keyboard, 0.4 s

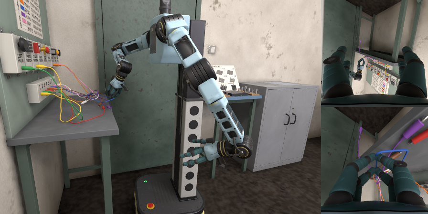R -312 219 1177, -46 85 27, -51 -1 -86, 0, tips 19 -3 132, 19 7 132, -19 6 132, -19 -4 132. L 140 378 732, -76 39 52, -52 12 -85, 112, tips 19 66 131, 19 -66 131, -19 -66 131, -19 66 131. Base. Camera 1101, 1 24 97, 100 -2 0

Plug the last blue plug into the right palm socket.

R> d11 r13 s15 e1
